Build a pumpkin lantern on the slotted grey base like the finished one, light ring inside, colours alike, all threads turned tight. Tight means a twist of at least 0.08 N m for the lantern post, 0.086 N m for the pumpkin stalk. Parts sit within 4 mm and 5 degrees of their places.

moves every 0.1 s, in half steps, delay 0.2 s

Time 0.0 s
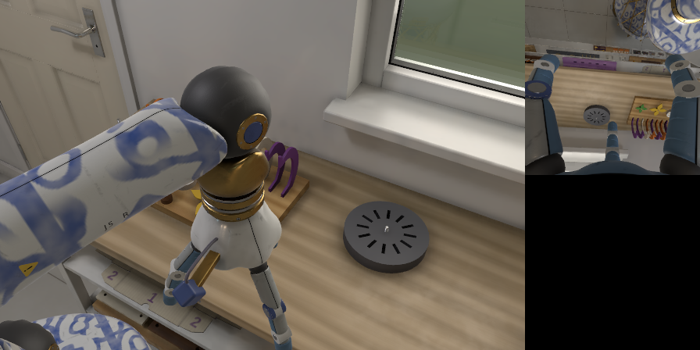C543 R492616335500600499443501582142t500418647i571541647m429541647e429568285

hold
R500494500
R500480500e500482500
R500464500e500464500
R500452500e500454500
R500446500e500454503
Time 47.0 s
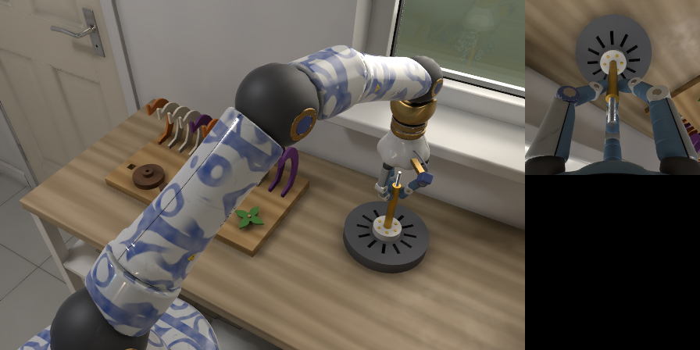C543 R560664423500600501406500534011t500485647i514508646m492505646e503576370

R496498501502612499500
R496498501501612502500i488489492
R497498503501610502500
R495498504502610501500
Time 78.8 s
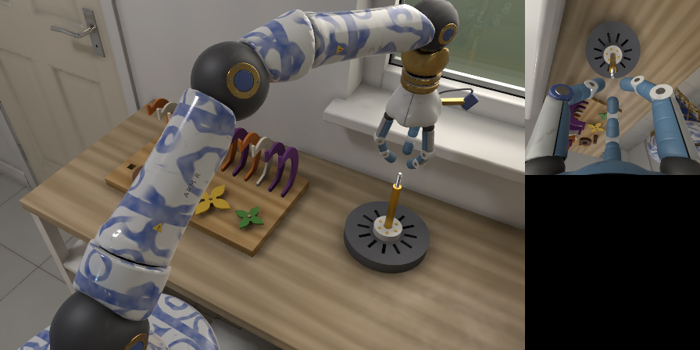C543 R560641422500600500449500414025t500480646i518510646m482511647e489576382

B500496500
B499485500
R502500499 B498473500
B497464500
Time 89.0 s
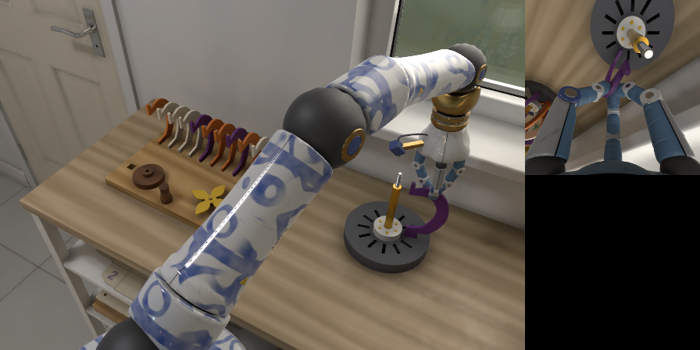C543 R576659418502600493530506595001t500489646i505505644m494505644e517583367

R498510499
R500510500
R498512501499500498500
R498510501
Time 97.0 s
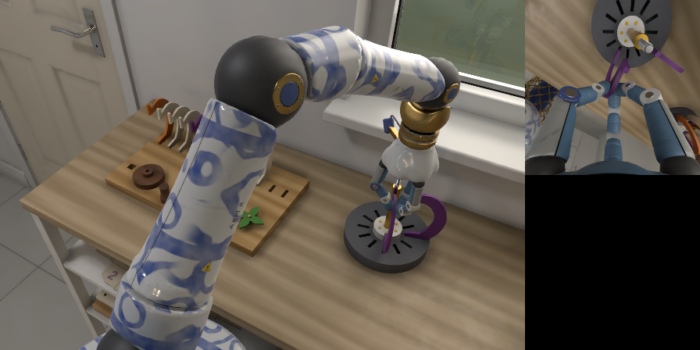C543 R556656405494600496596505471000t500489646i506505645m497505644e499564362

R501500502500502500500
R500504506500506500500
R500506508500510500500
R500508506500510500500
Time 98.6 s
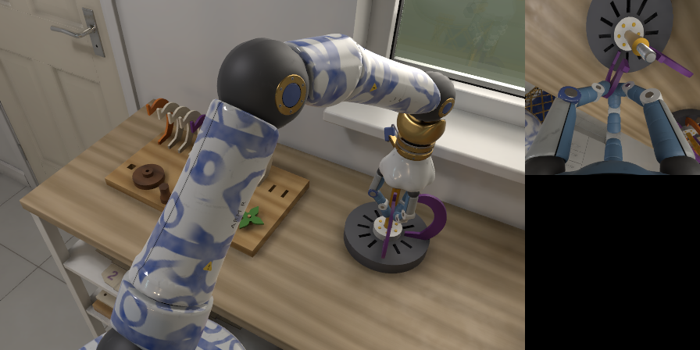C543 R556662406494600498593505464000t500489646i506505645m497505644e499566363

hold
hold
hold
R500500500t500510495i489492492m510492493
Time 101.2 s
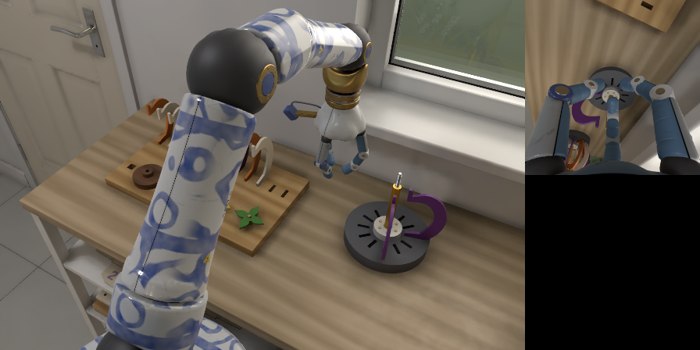C543 R529655432499600496560504580025t500479646i518510646m483511646e491565367

R433500565502410499500
R433502565502410499500
R433502565500410500500
R435502562501410502500
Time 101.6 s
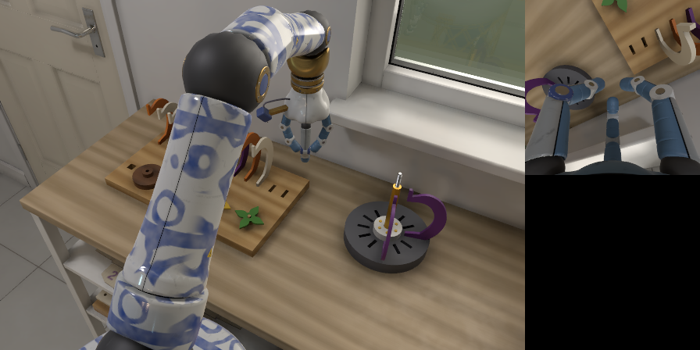C543 R515655445501600498500502600025t500479646i518510646m483511646e489568372

R437500562501412502500
R443500556502422501500
R451502547502436501500
R465512531500454500500
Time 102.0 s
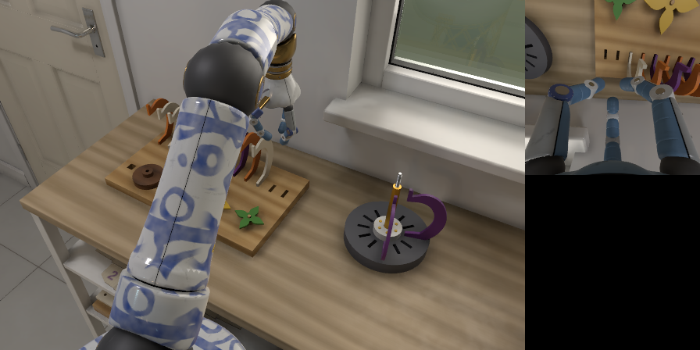C543 R502655458501600499440501580025t500479646i518510646m483511646e487576380

R482520518500474500500
R494516508500488500500
hold
hold
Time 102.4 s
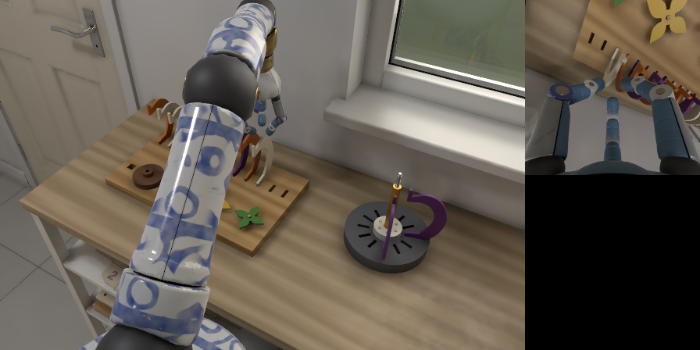C543 R494657465500600499416501554025t500479646i518510646m482511646e486582385

hold
hold
R501514498t500502500i498499500m502499500
R501528498t500505500i496498500m504497500
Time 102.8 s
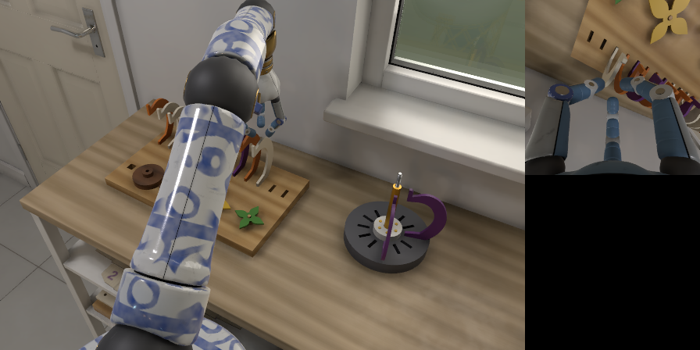C543 R494658465500600499415500553025t500479646i518510646m482511646e486583385

R502534499
R502530499t500505500i496498500m504497500
R499518498t500505500i496498500m504498500
R499506498t500505500i496498500m504498500
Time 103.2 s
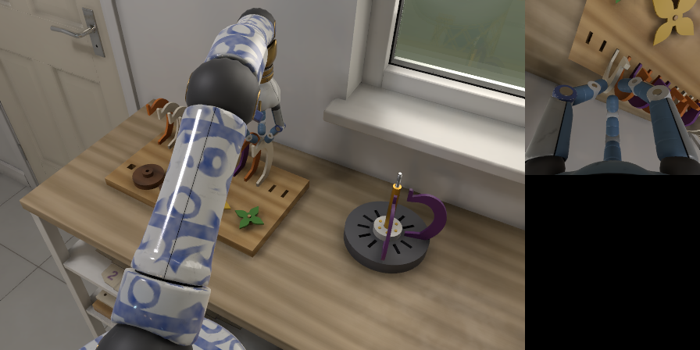C543 R494663465500600500415500553017t500484646i514508646m486508646e486584386

Rt500505500i496497500m504498500
R500496500t500499500i496497500m500499500
R500478500i495497500m499500500
R502458499t500506497i495496497m505496497
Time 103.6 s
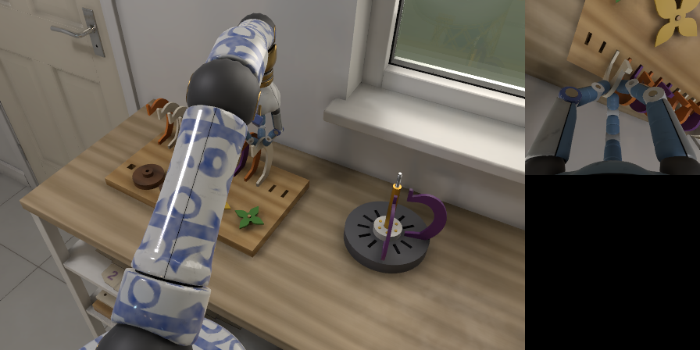C543 R494665465500600499415500553010t500488647i511507647m489507647e486584386

R515450494502502499500t500516493i487492491m516490491
R529454485500508500500t500523488i480487484m524486484
R555458474500516500500t500523486i479485482m522485482
R577464465500522500500m519485484
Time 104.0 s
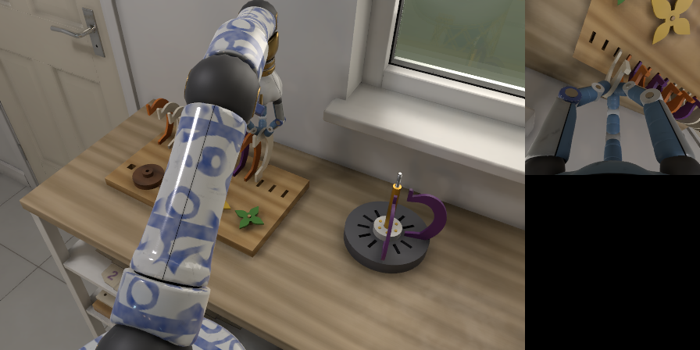C543 R495658465500600500415500553004t500488647i506506646m492506645e486582385

R599476453500526500500i480484483m519484484
R612486447500530500500t500521487i481484483m518484484
R621496442498532499500
R619500445498532499500
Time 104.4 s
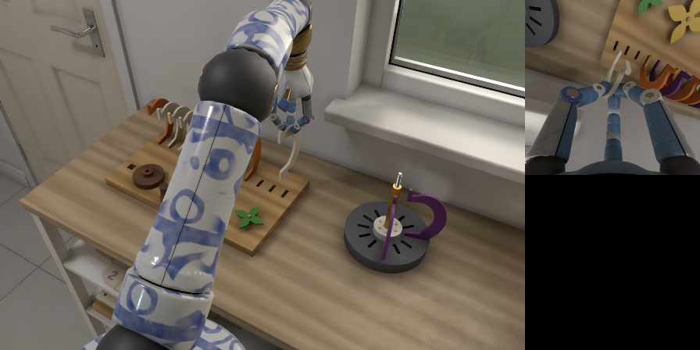C543 R513651457500600500426500567002t500490646i506506645m495506645e492577379

R619504445498532499500
R619504445499532496500i482483483m517483484
R619504445499532496500
R619506445499532496500
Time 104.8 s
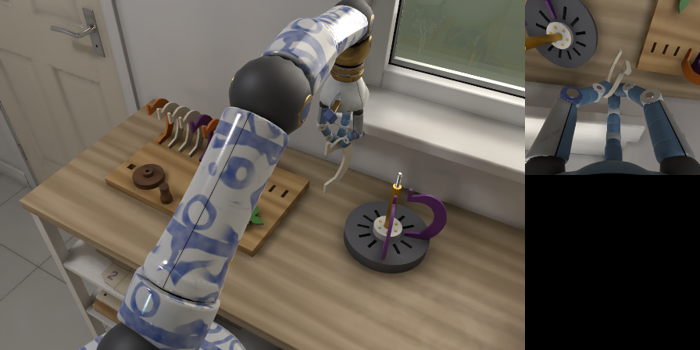C543 R538651445501600499443501582001t500490646i506506645m495506645e501576374

R617508445498532499500
R614506446498530499500
R594504456499526498500t500522487i483482484m516482485
R573506464499520498500
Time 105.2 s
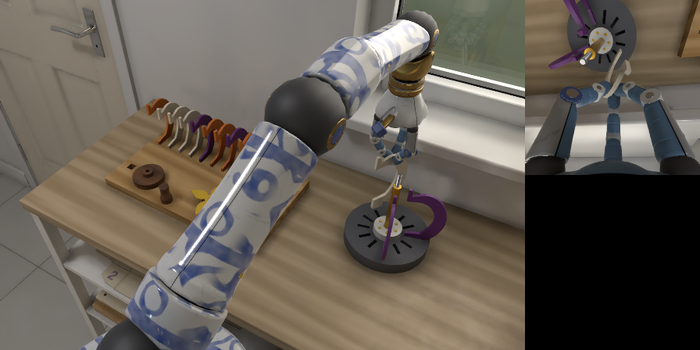C543 R563652434502600497464503593001t500489646i506505645m495506645e511582371

R545516477499512498500
R523526487499506498500
R509520493499504498500
hold
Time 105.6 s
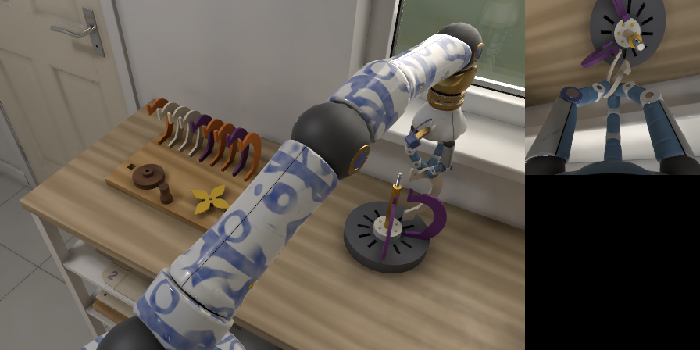C543 R576655428502600497476504597001t500489646i506505645m495505645e519590370

Rt500522486i484482485m515482486
hold
hold
R499500498
R497504497500504500500
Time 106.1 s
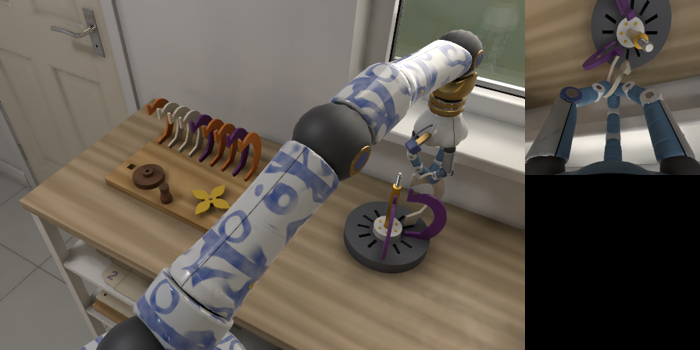C543 R577657427502600496477504597001t500489646i506505645m495505645e520590370

R497508497i485482485m514482486
R498510499
R499510498
R499510498t500523486i485482486m513482487
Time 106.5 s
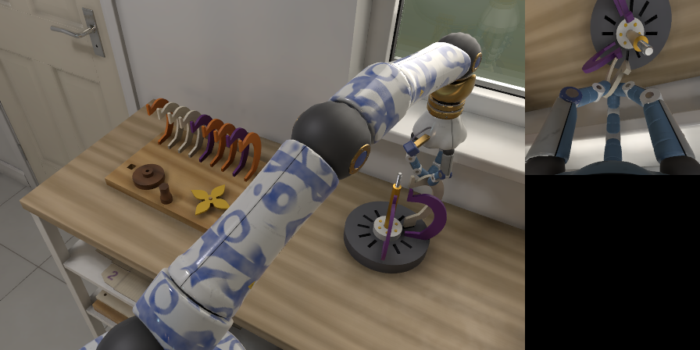C543 R576658426502600496479504598001t500489646i506505645m495505645e520590369

R500510500
R500510500
R500510500
R500508500t500523485i486481486m512481487
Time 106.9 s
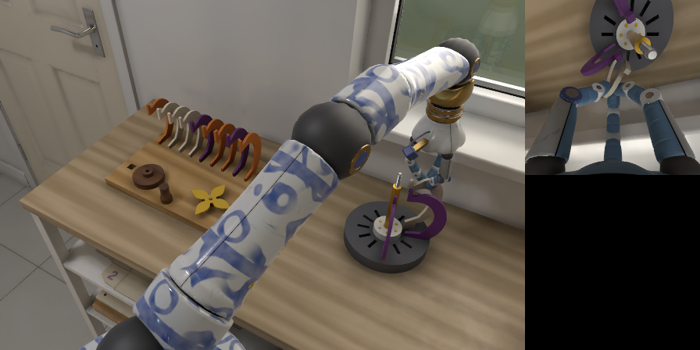C543 R576660426502600496479504598001t500489647i506505645m494505645e520590369

R498508501
R498510501
R498508501499500498500
Rt500524485i487481487m511481488
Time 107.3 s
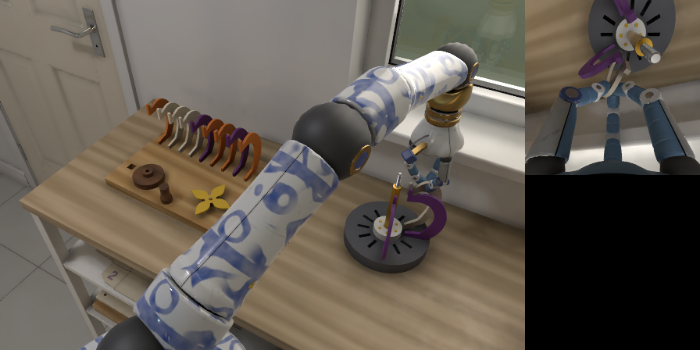C543 R576662426502600496479504598001t500489646i506505645m494505645e520590369

hold
hold
R502500499500502500500t500513493i492492494m507492495
Rt500500499i499500500m501500500
Rt500499500i501500500m499500500
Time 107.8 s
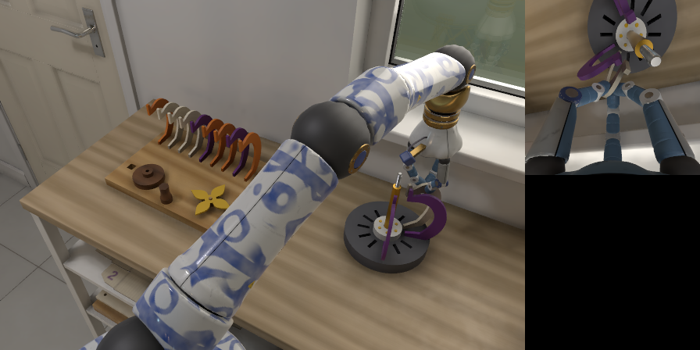C543 R576663427503600496479505598001t500489646i506504645m494505645e519590369

Rt500499500i501500500m499500500
Rt500499499i502501499m498501499
R500498500t500498499i502501499m498501499
R499494498t500493499i510504500m491504500
R498488499t500492500i510504501m491504501
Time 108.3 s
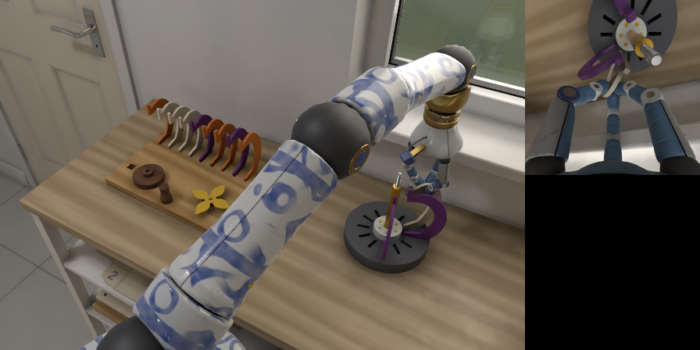C543 R576663427503600496479505598006t500486647i507506646m493506645e519590369

R498472501t500496501m492503502
R499460502500498500500
R487464506500496500500
R472474512500494500500
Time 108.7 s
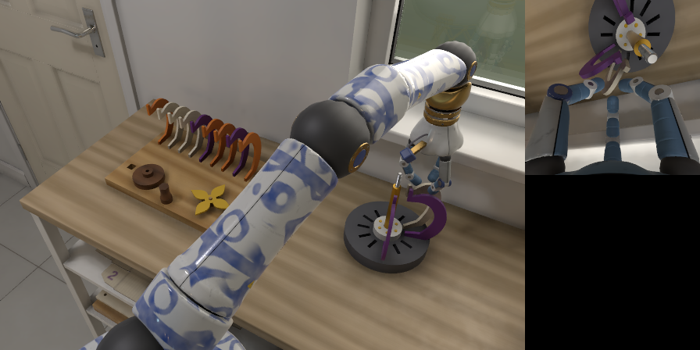C543 R576661426503600496479505598022t500479646i516509646m485509645e519589369

R452484522501488502500
R434494531501482502500
R414500541501478502500
R396500551501474502500
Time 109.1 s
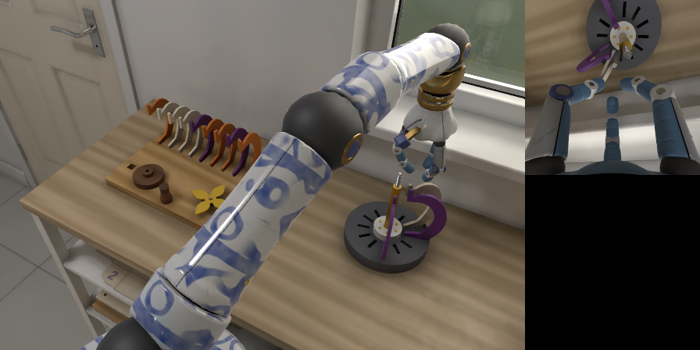C543 R572655428503600496476504597025t500479647i518510646m483510646e516585369

R387500555501472502500
R385500556501470502500
R385500556502470501500
R387500555502470501500
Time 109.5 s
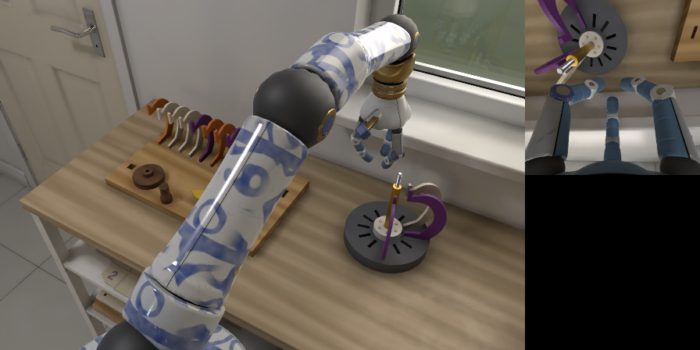C543 R551655439503600497458504591025t500479647i518510646m483510646e507578371

R387500555501470502500
R387500555501472502500
R385502556501472504500
R387500555501470504500
